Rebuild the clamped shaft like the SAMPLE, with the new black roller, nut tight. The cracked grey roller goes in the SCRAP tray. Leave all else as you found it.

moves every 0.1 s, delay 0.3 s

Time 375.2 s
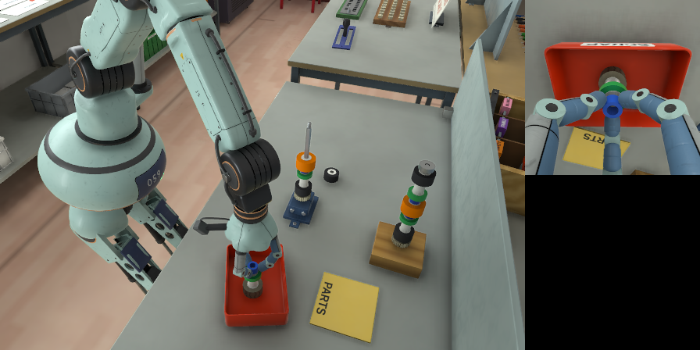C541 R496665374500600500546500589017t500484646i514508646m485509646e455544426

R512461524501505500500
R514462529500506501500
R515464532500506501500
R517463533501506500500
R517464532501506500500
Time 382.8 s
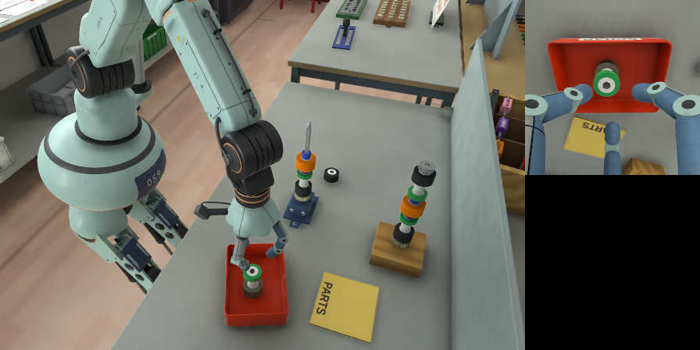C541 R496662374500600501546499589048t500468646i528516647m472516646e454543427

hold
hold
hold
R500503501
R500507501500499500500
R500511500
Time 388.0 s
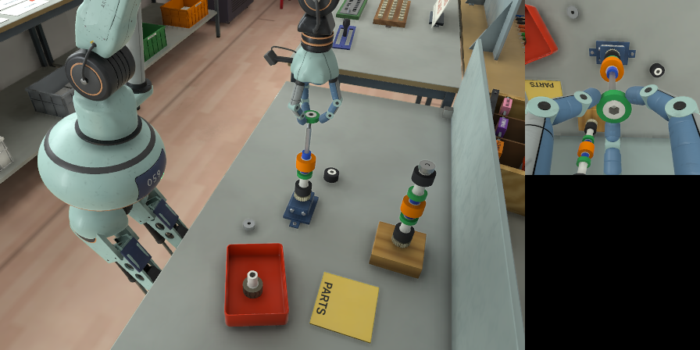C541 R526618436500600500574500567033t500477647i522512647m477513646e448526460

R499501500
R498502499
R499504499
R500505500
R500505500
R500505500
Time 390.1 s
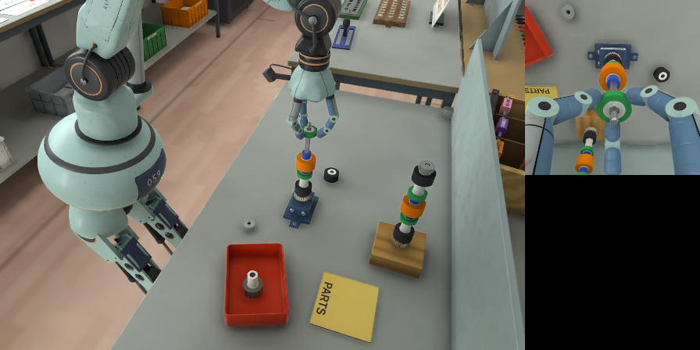C541 R526629435500600500574500567033t500478647i521513647m477513647e451528458

R500515500
R500509500t500502499i496498499m504499499
R500504500t500501500i499499500m501500500
R500501500t500499500i501501500m499501500
Rt500497500i503502500m497502500
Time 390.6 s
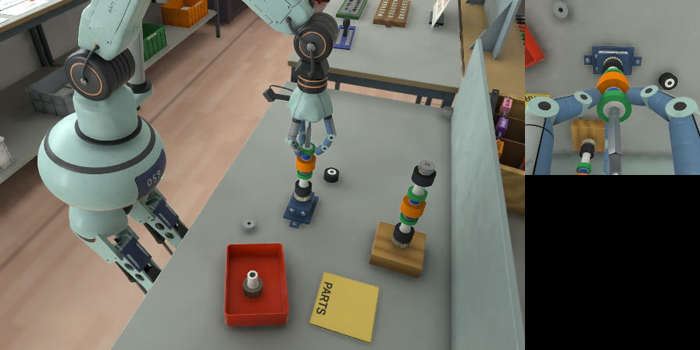C541 R526639435500600500574500567033t500478647i521513647m477513647e455530457

Rt500495500i504503500m495502500
Rt500487500i509505500m490505500
Rt500489500m494503500
Ri505503499
Ri502501499m500500499
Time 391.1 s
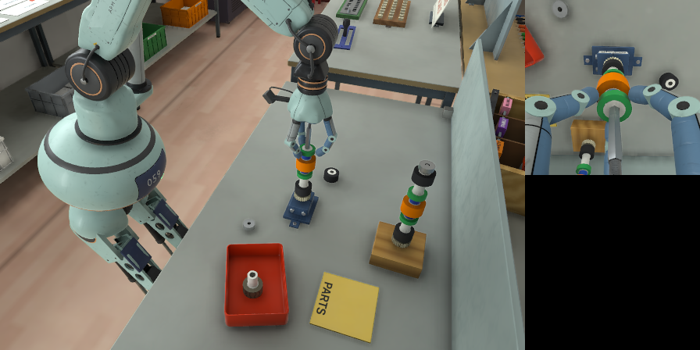C541 R526639435500600500574500567045t500472647i526515647m472516647e455530457

R500499499
R497498497
R493497494
R487494488
R481492482500499500500t500506500i495497500m505498500
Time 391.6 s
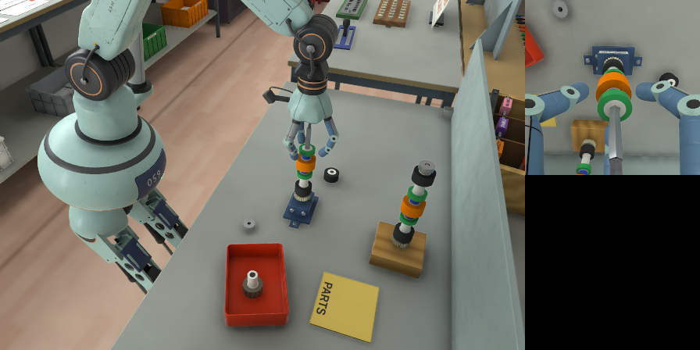C541 R525639435500600500574500567056t500464647i531518646m469518646e454530457

R477493472500496500500t500512500i490494500m510495500
R476497464499493500500t500512500i490494500m510494500
R478505459499491501500t500503499i497498499m503498499
R481512458500491501500t500504499i495497499m505497499
R482518457500492500500t500502500i499499500m501499500
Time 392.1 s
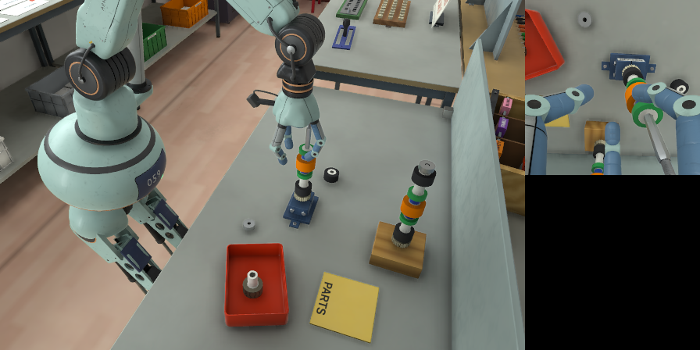C541 R515636422501600500570499571038t500474647i524514647m476514646e448527454

R483520457499493500500t500505499i496497499m504498499
R484520459499493500500
R485521459499493500500t500501500i499500500m501500500
R484521459499493500500t500501500i498499500m502499500
R484521458499493500500t500499501i500500501m500500501
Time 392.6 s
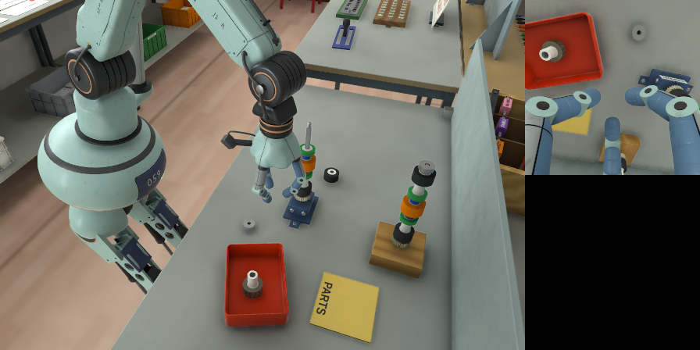C541 R505645399500600501559499581028t500478646i520511645m480511645e450532444

R485523461499493500500t500498501i501501501m499500501
R487525466499494500500
R491527476499496500500
R496526488
R498520496
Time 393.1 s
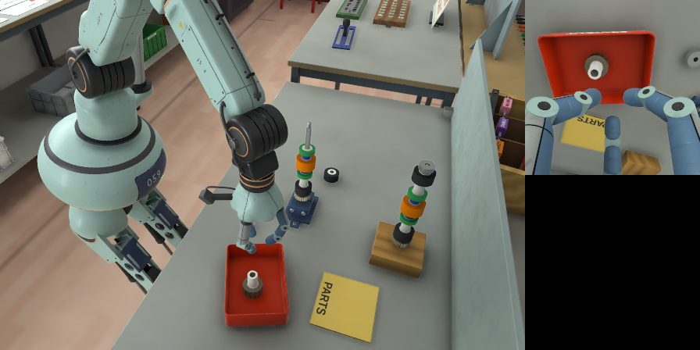C541 R497659376500600500547499588030t500477647i520512646m480511646e453540429

R500513499
R500506501500500500500
hold
hold
R500503500
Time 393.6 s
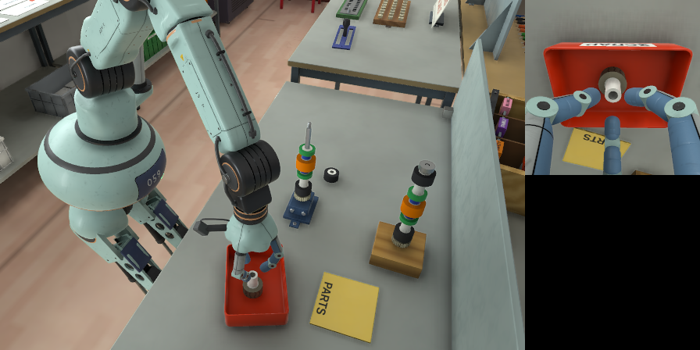C541 R496667374500600500546500589030t500477647i520512646m480511646e455546425

R500508500
R500513500
R500515500
R500513500
R500508500
R500504500
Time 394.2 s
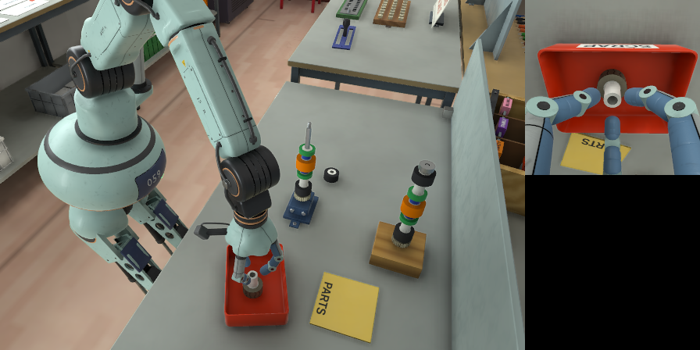C541 R496671374500600500546500589030t500477647i520512646m480511646e457548423

hold
hold
Rt500505500i496497500m504498500
hold
Rt500506500m504498500
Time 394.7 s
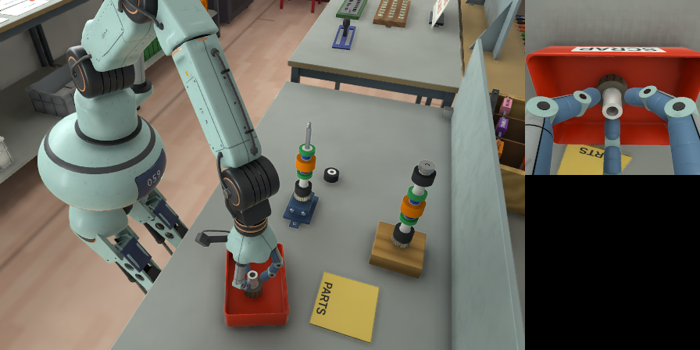C541 R496674374500600500546500589030t500477647i520512646m480511646e457549422

Rt500505500i496498500m504498500
Rt500504500i496498500m504498500
Rt500501500i498499500m502499500
Rt500503498i496498498m504498498
hold
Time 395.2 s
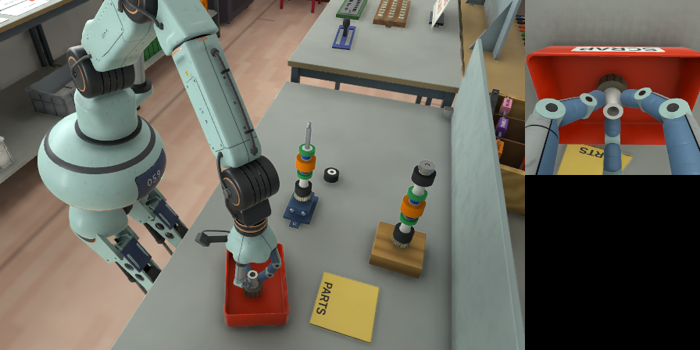C541 R496674374500600500546500589019t500484647i515509647m484509647e457549422

hold
hold
hold
R500495500
R500489500
R500480501
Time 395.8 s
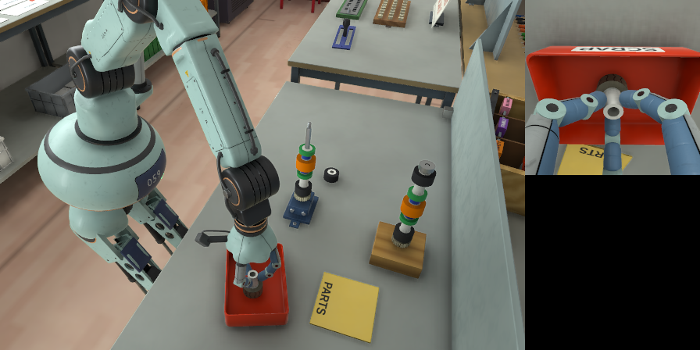C541 R496674374500600500546500589017t500484646i515508646m485509646e457549422

R501471502
R503462506
R506456512500501501500
R510457519500504501500
R513460525500506500500
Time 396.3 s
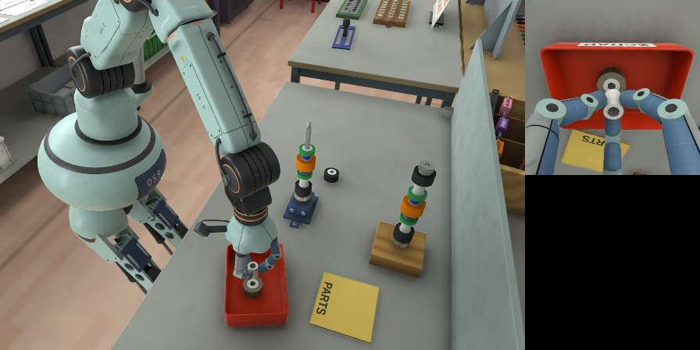C541 R497661376501600500547500588017t500484646i515508646m485509646e454542427

R514462529501506500500
R515462531501506500500
R515464531501506500500
R516464531501505500500
R516464530500505500500
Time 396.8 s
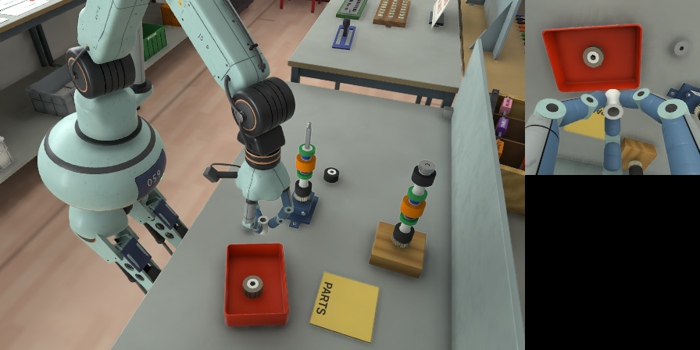C541 R503641388500600500554500584017t500484646i515508646m485509646e448532441

R515464530500506500500
R516465532501506500500
R517468535501506500500
R519476538501506500500
R520484540501506500500
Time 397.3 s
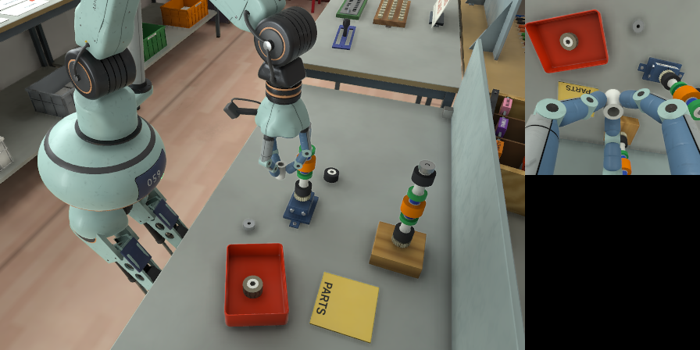C541 R512619407500600499564501577017t500484646i515508646m485509646e444526452

R521491541501506500500
R521497541501505500500
R517503533501504500500
R512507523501503500500
R506509512500502499500
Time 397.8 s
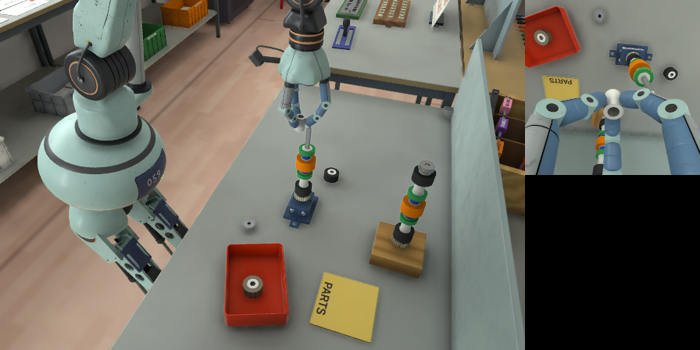C541 R522611427500600500572501570017t500484646i515508646m485509646e444525459

R502509505
R500505501
hold
hold
hold
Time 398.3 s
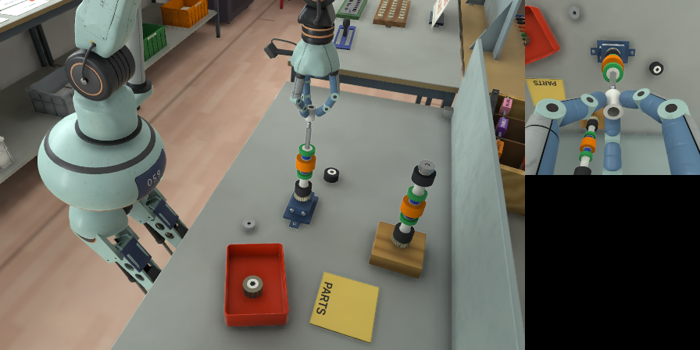C541 R526614436500600500574500567017t500484646i515508646m485509646e446525460

hold
R500501499
R500503499
R500504500
R500505500
R500505500
R500505500
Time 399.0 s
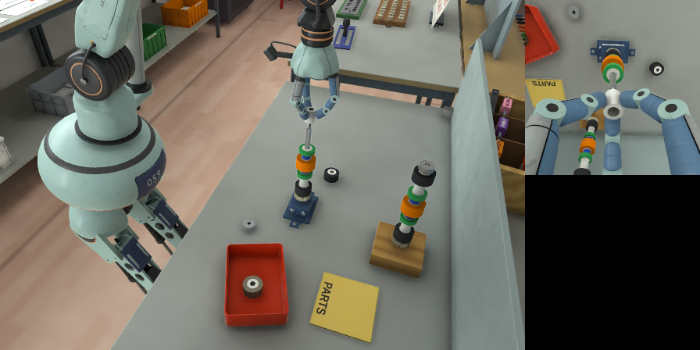C541 R526615435500600500574500567017t500484646i515508646m485509646e447526460

R500505500
R500505500
R500505500
R500506500
R500506500
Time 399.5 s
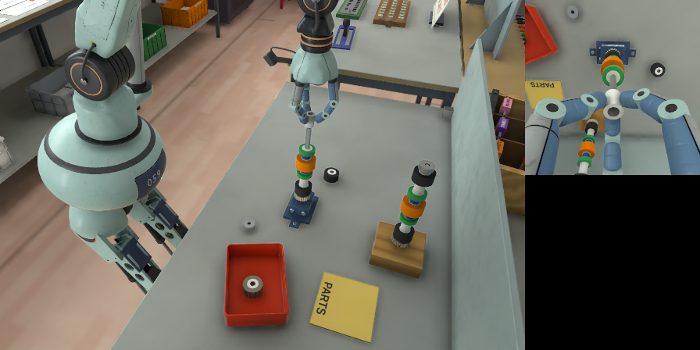C541 R526618435500600500574500567017t500484646i515508646m485509646e447526460

R500504500t500502500i497497498m504497498
hold
hold
hold
R500503500
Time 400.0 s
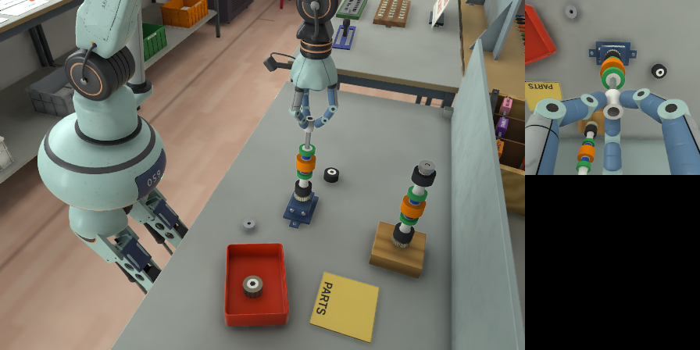C541 R526621435500600500574500567017t500484647i515508646m485508646e448526459

R500508500
R500515500
R500520500
R500520500
R500517500
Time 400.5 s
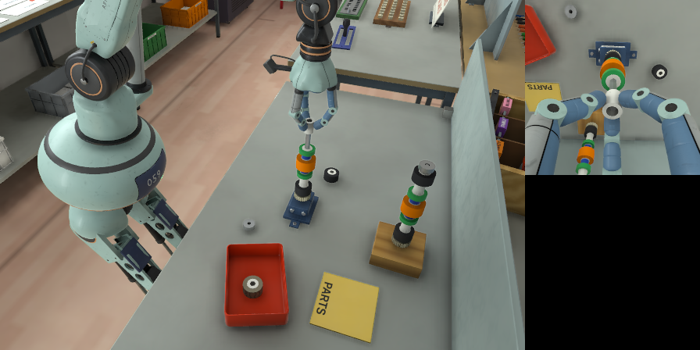C541 R526624435500600500574500567017t500484647i515507646m485508646e449527459

R500512500
R500507500t500502499i498499499m502499499
Rt500501500i499500500m501500500
Rt500499500i501501500m499501500
Rt500497500i503501500m497502500
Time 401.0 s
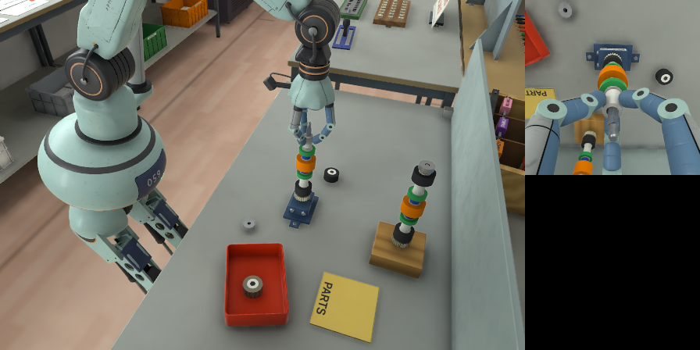C541 R526632435500600500574500567017t500484647i515507646m485508646e452529458

Rt500494500i505502500m495502500
Rt500491499i507504500m493504500
Ri505504500m495503500
Rt500496499
Rt500499500
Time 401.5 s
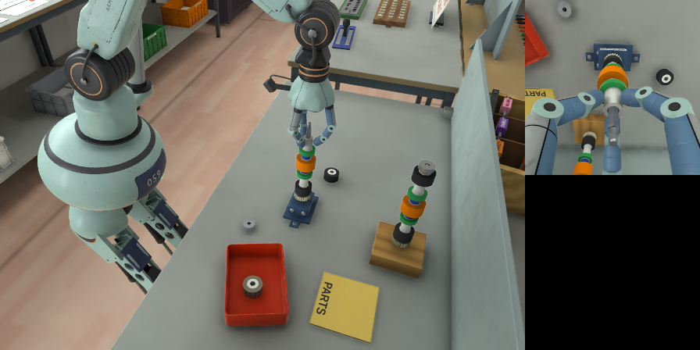C541 R526632435500600500574500567031t500476647i520510646m479511646e452529458

R499498504
R498497510
R497494519
R497492528t500494500i506504500m495504500
R504494537t500492500i507505500m493505500
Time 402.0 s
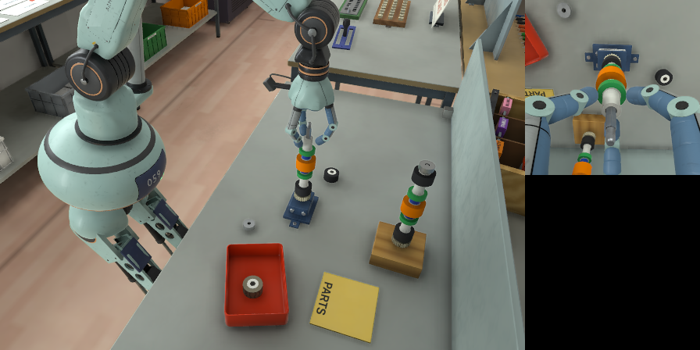C541 R526632437500600500574500567035t500474647i522513646m478512646e451528459

R513499542
R522514536501501501500m496502500
R528529525
R530538517
R529540513
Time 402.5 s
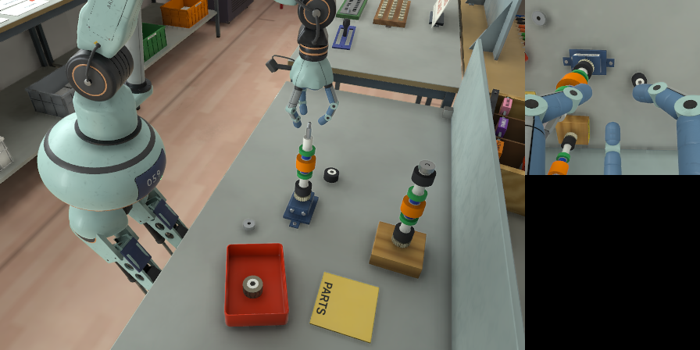C541 R530632456500600499575501566051t500466647i529517646m471517646e453529464

R528541512
R526542511500501499500
R521545508
R513546505
R506542502
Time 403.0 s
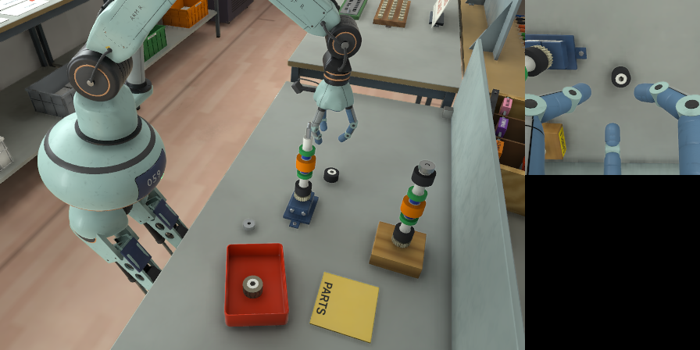C541 R545654464499600500575501566052t500466647i529517646m471517646e473543466

R501533500
R499523499
R500514499
R500506500
hold
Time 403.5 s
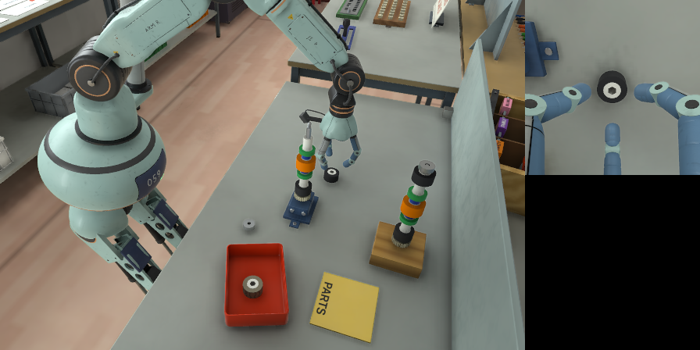C541 R549674466500600500576500566052t500466647i529517646m471517646e482555466

hold
hold
R500504500
R500508500
R501512500500499500500
R501515500
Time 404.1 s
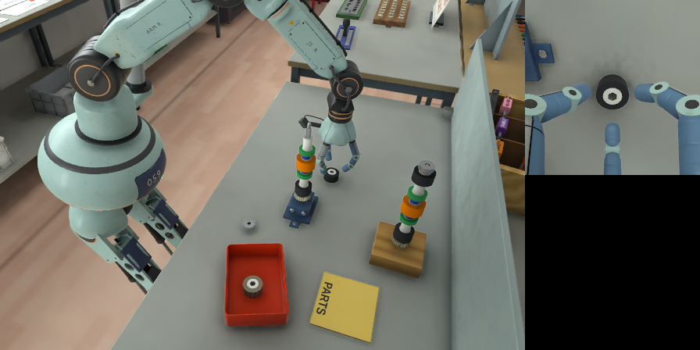C541 R549676466500600500576500566052t500466647i529517646m471517646e483556466

R500514499
R500509499
R500505500
hold
hold
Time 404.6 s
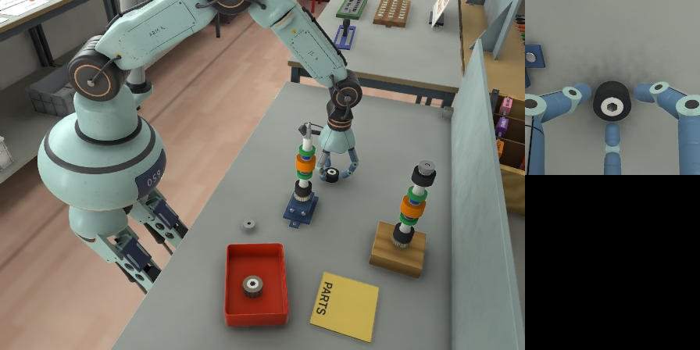C541 R549682465500600500575500566052t500466647i529517646m471517646e486560466

Rt500505500i496497500m505497500
Ri492495500m508495500
Rt500505500i495497500m504498500
Rt500505500i496498500m504498500
Rt500505500i500499500m503498500
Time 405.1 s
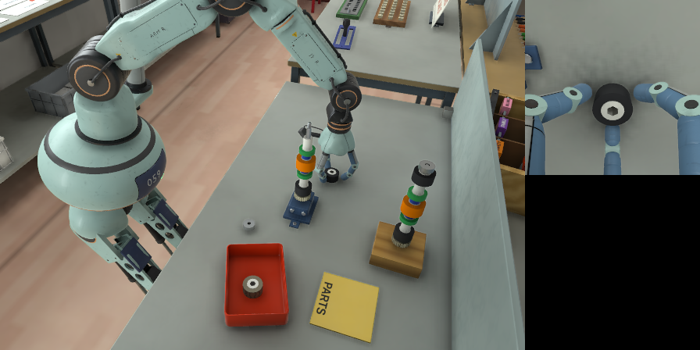C541 R549683466500600500575500566045t500470647i526515646m474515647e486560466

Rt500502499i496498499m504498499
Ri495497498m504497498
Rt500501499
Ri496498499
Rt500503499i497498499m503499499
hold
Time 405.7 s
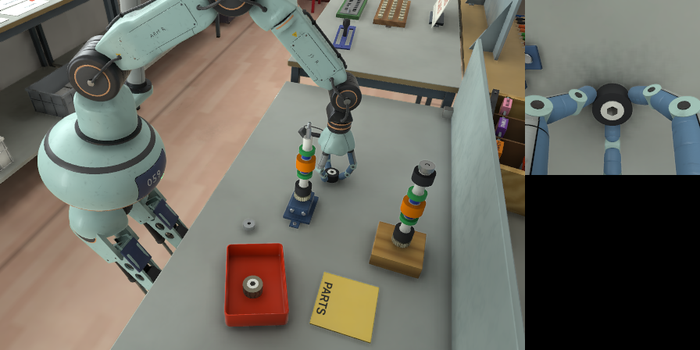C541 R549683466500600500575500566038t500472646i523513646m477513646e486560466

R500499500
R500495500
R499489500
R499480500
R500470500
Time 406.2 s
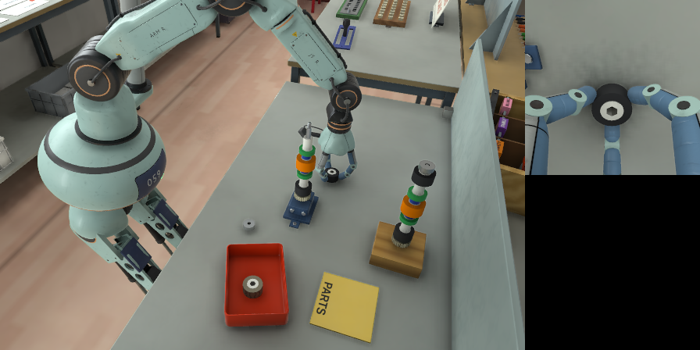C541 R549682465500600500575500566038t500472646i523513646m477513646e486559466

R500460500
R499452499
R497450497
R496450495
R494450492
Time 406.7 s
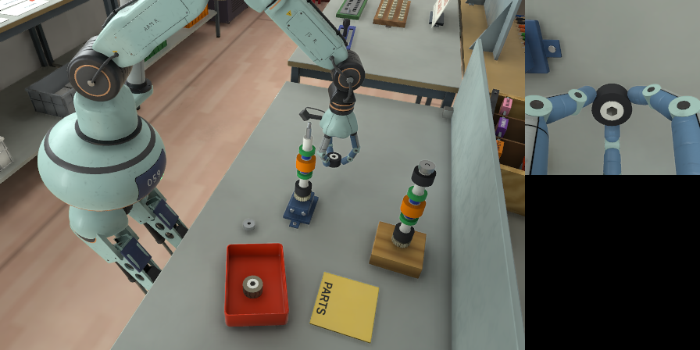C541 R549664465500600500575500566038t500472646i523513646m477513646e478549466

R492450490
R491451489
R491452488
R490452487500499500500
R489453485
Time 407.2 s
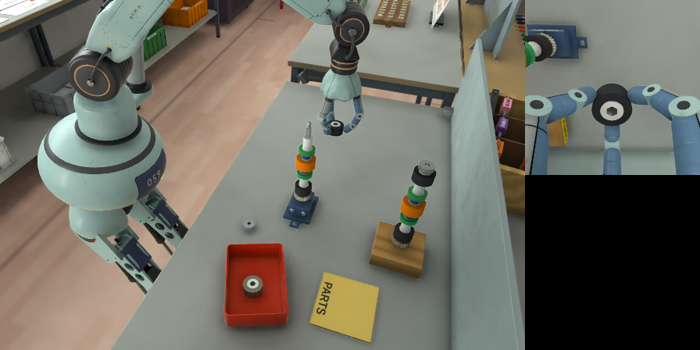C541 R545636461500600500575500566038t500472646i523513646m477513646e466537465

R483461478
R477471470
R473484465
R473495465
R477502470
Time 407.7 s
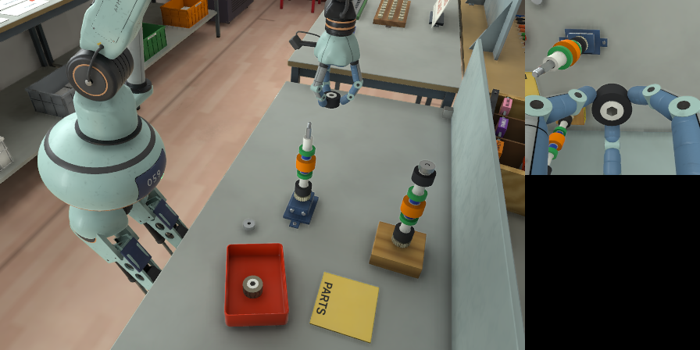C541 R536613448501600500574499567038t500472646i523513646m477513646e453529463

R484506479
R492509489
R497509495
R499506499
hold
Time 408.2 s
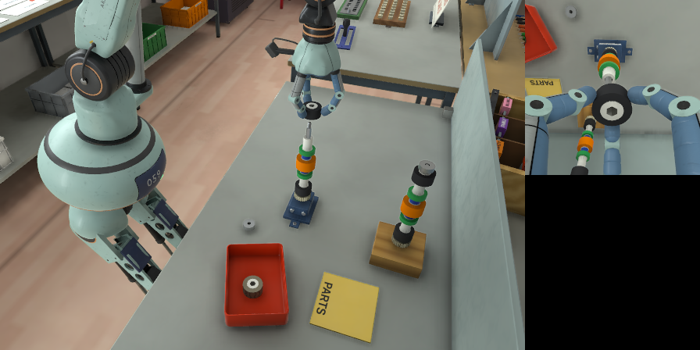C541 R527615436501600500574499567038t500472646i523513646m477513646e447526460

hold
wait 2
R501501500
R501503500
R500504500
R500505500
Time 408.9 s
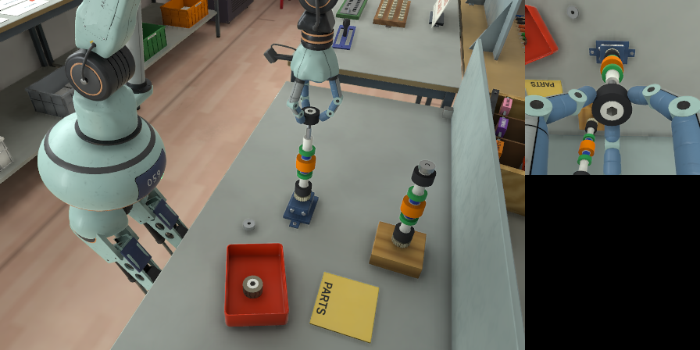C541 R526616435500600500574500567038t500472646i523513646m477513646e447526460

R500505500
R500505500
R500505500
R500506500
R500506500
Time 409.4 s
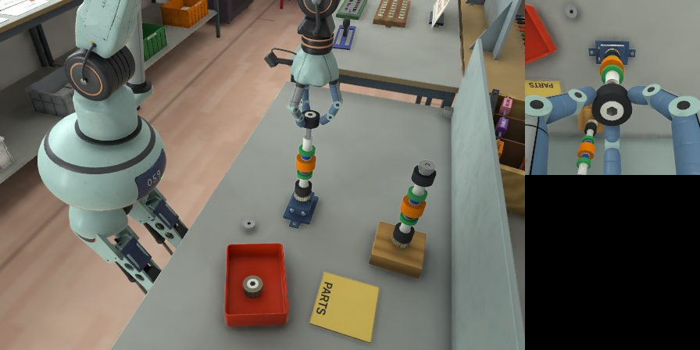C541 R527619435500600500574500567038t500472646i523513646m477513646e448526459

R500505500
R500505500
R500505500
R500505500
R500505500
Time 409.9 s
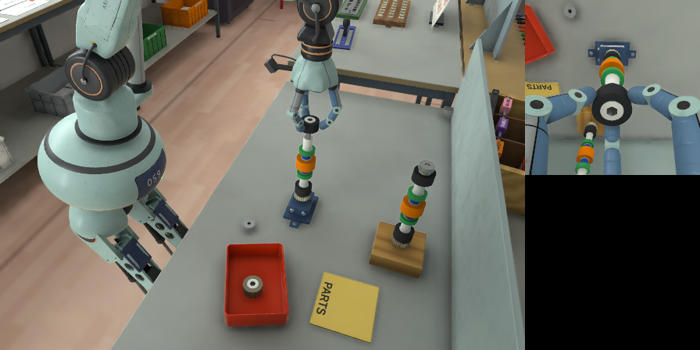C541 R526622435500600500574500567038t500472646i523513646m477513646e449527459

R500505500
R500505500
R500505500
R500505500
R500506500
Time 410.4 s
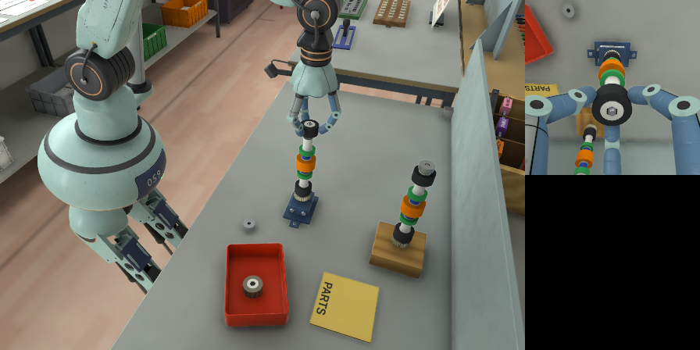C541 R527625435500600500574500567038t500472646i523513646m477513646e450527459

R500504500
hold
R500500500
hold
hold
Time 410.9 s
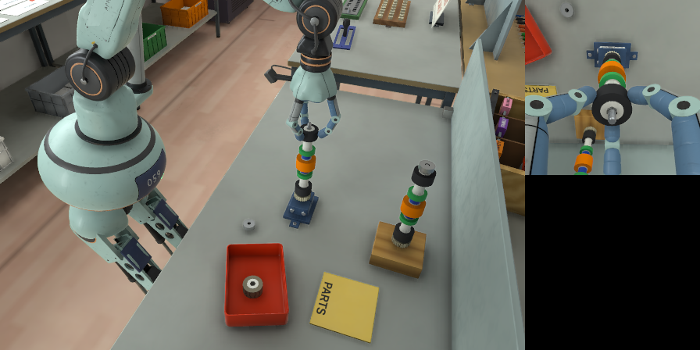C541 R527627435500600500574500567038t500472646i523513646m477513646e450528459

Rt500501500i498499500m502500500
R500499500t500501500i499500500m501500500
Rt500498500i502501500m498501500
Rt500496500i504502500m496502500
Rt500495500i504502500m495502500
Ri504502500m496502500
Ri503502500m497502500
R500499500t500499500
R500495500t500499500
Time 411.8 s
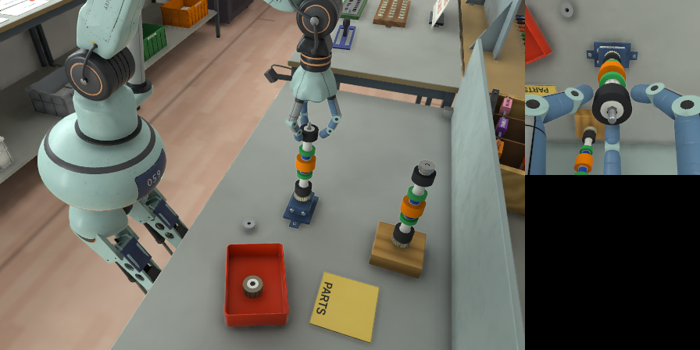C541 R527627435500600500574500567048t500467647i527516647m472515647e450528459

R500490500
R499480500
R496473499500499500500
R483475493500495500500
R468483485500491501500t500505500i496497500m504498500
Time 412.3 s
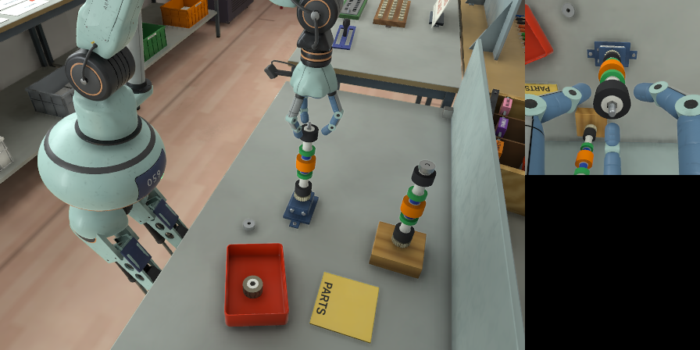C541 R526622435500600500574500567052t500466647i529517647m471517647e449527459

R459494480500488501500
R458506480500486500500t500505500i496498500m504498500
R464522483500486500500t500503499i496498499m504498499
R471536486499485501500t500501500i499500500m501500500
R481545489499486501500t500503499i495498499m504498499
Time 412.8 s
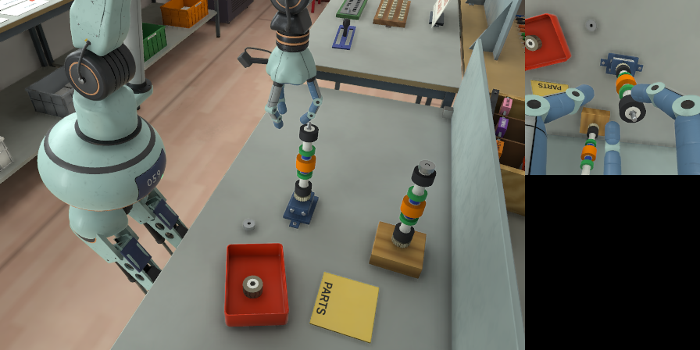C541 R510616428501600500561499579043t500471647i526515647m474515647e436521461

R488547493500487500500t500499500i500500501m500500501
R490549495500487500500t500500501
R489550495499487500500t500499501
R489549494499487500500i501500500
R489549495499487500500
